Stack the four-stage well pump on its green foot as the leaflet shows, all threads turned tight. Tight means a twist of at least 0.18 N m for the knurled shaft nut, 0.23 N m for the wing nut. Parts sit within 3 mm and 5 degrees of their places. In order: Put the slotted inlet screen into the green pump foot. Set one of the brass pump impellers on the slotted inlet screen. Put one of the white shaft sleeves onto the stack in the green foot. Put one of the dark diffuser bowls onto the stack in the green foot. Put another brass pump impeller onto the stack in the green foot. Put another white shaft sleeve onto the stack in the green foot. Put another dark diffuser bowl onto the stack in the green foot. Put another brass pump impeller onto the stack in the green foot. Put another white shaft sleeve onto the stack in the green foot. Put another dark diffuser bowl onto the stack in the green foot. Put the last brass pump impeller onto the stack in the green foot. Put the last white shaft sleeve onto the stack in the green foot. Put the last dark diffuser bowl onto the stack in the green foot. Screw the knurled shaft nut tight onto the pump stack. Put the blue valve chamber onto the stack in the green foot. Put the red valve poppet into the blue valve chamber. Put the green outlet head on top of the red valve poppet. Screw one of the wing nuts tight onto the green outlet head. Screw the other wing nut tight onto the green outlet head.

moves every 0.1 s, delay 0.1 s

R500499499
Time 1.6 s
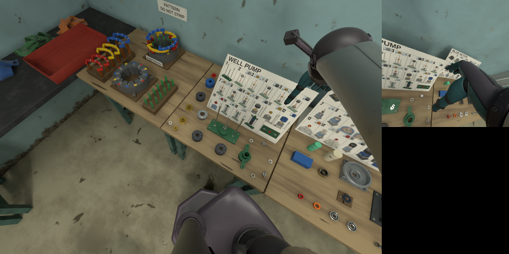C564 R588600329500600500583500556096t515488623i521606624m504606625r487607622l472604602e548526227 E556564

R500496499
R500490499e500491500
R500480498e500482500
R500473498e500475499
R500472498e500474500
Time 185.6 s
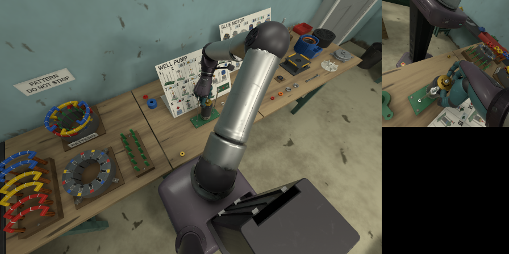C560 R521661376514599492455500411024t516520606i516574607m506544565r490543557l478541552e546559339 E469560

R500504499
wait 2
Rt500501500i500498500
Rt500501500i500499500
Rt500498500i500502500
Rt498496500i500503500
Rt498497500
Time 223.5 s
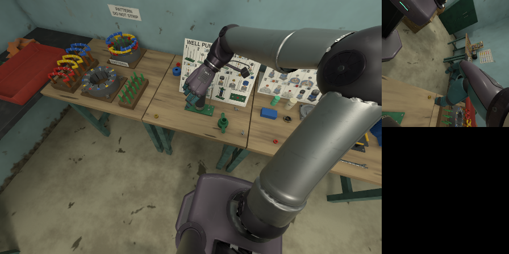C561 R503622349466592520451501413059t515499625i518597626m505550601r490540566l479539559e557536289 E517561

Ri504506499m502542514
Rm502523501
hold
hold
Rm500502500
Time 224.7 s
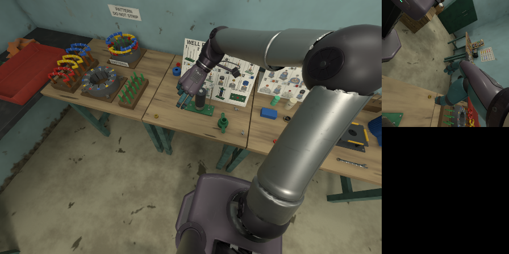C561 R495627352469593518450499414073t515504625i523592625m507594625r490540566l479539559e556539295 E517561

R460545517498503495500t500511500i500488500m500488500
R460545517498503495500t500510500i500489500m500488500
R460545517498503496500t500509500i500488500m500488500
R461545517497503496500t500509500i500495500m500495500
R461545517497503496500t500503500i500495500m500494500
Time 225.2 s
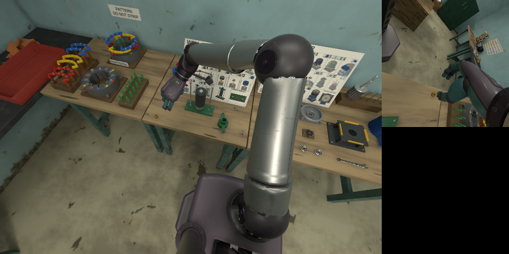C561 R478647360477596514446499416039t515519625i523573626m506574626r490540566l479539559e545552312 E517561

R460546517498503495500i500499500m500499500
R460546517498503495500t500504499i500496500m500496499r500500499
R460545517498503496500t500501500i500499500m500499500r500500501
R462544517498503496500t501507498i500497499m500496499r500500499
R466541516498502496500t501500500i501500500m500499500r500500501
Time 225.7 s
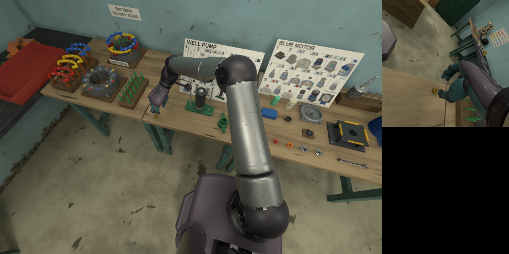C561 R460668368484598510442499418031t515524625i523569626m506570625r490540566l479539559e530573325 E517561

R471536513498502497500t500499500
R480529508m500501501
R488523504500501499500i500501500
R495513502m500501500
hold
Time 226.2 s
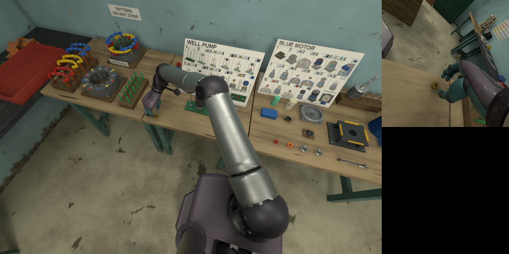C561 R450683373489599508441499420031t515524624i524570625m506570626r490540567l479539559e518593329 E517561

hold
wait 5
R500498499
hold
hold
hold
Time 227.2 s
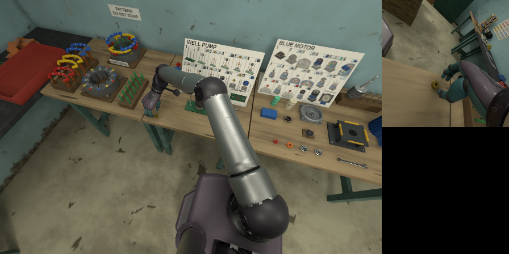C561 R450683373489599508440500420031t515524624i524570625m506570625r490540567l479539559e517594329 E517561

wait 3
R504508497
R506517496
R507521496
R504517497
R502510498
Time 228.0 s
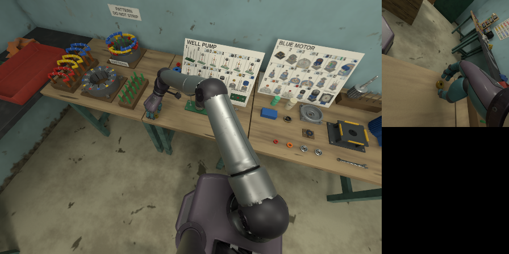C561 R451689372489599508440500420031t515524624i524570625m506570625r490540567l479539559e518596330 E517561

R501504498
hold
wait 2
Rt500505500i500495500m500495500
hold
Rt500505500i500495500m500495500
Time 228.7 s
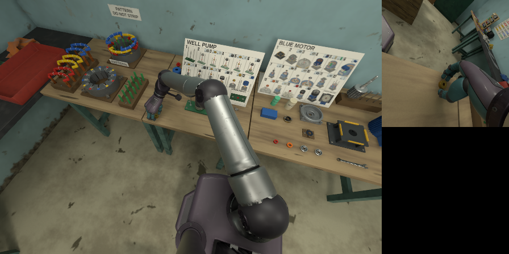C561 R451691372489599508440500420027t515526624i524568625m506568625r490540567l479539559e518598331 E517561

Rt500504500i500495500m500495500
Rt500504500i500495500m500495500
Rt500499500i500494500m500499500
Ri500494500
Rt500504499i499498499m500497499r500500499
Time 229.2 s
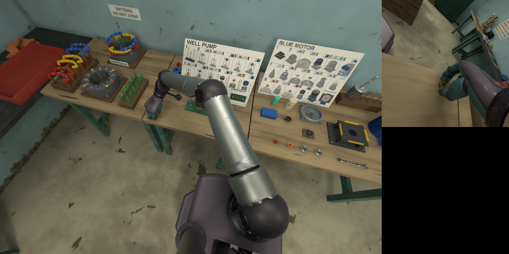C561 R451691372489599508440499420019t515528625i524562626m507563626r490540567l479539559e518598331 E517561

R501500500t501513497i499497498m500494498r500500498l500500499
Rt502519495i499495498m499492497r500500497l501500497
Rt502519494i499492497m499491496r500500497
Rr500500497l501501497
R500491498r500500497e496494497
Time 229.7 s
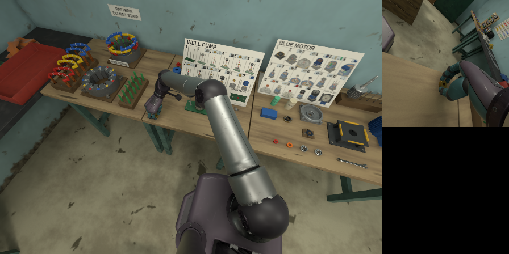C561 R451691372489599508440500420016t516531624i524561625m506563625r490540564l479539557e518598331 E517561

R500476499t500511497i499494499m500493498r500500497l500500498
R500458499r500500497l500500498
R501445499l500500498
R505438500500501500500i498494498m500493497r500501497l500501498
R510437501
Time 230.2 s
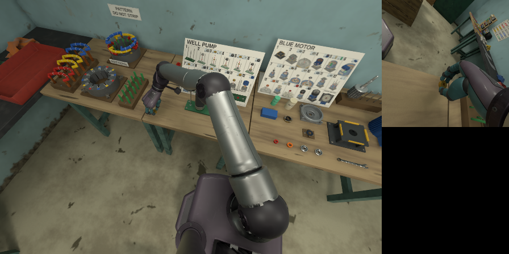C561 R451679372488599508441500420016t515531624i524561626m506563626r490540560l479540554e518589328 E517561

R520440503500502500500
R530446505500504500500r499501498l500501499
R542453508500505500500
R549461510500506500500
R554468511499506500500r500502499l500501499
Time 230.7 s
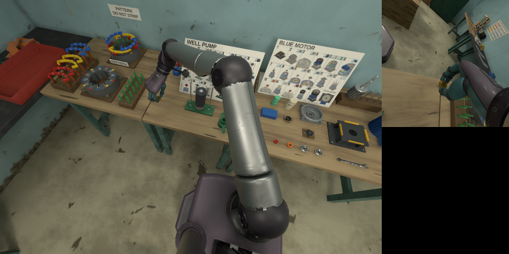C561 R463652375489599509436500423016t515530624i523561626m506562626r490542556l478541551e527573324 E517561

R557472512499507500500
R558473512500507499500e528481492
R558473512500507499500e526482491
R557473512500506500500e525486492
R558474512500507500500
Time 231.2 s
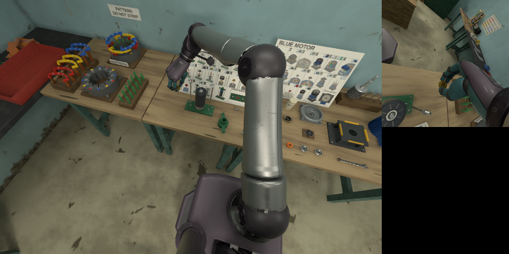C561 R488640381490599510429500430016t515530624i523561626m506562626r490543556l478542551e541563320 E517561

R558482512500507500500
R557495511500507500500
R547513509500505500500
R532528506
R517534503500502499500
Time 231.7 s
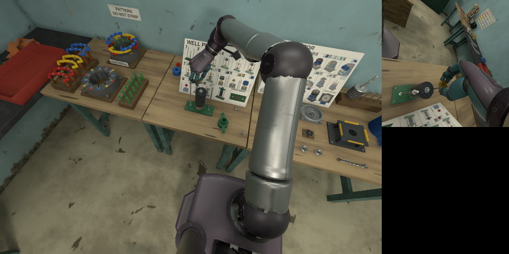C561 R511637387491599511422500437016t515530624i523561626m506562625r490543556l478542551e552560318 E517561

R507531500
R503520499
R501510498500500500500
hold
hold
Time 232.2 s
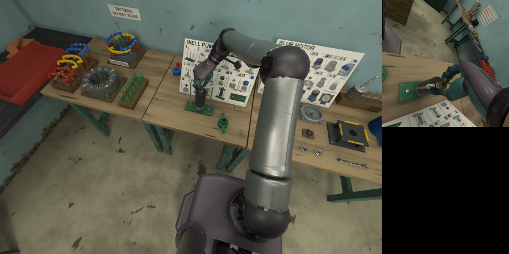C561 R514648387492599511421500438016t515530624i523561626m506562625r490543556l478542551e554564321 E517561

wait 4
R501504499
R501509499
R501509499
hold
hold
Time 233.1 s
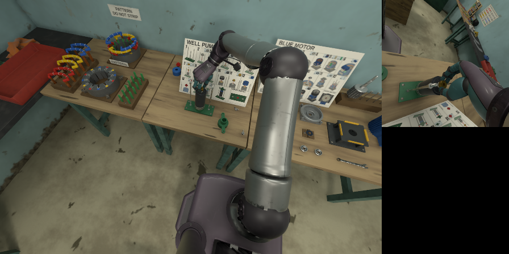C561 R514650387492599511422500438016t515530624i523561626m506562626r490543556l478542551e554565322 E517561

R500500499t501513496m500492497
hold
R500500499501503500500
R500500499501522500500t501515495i499493497m500491496
R499500498501544500500t501517495i499492497e505467474
R499499498500561501500m499491496
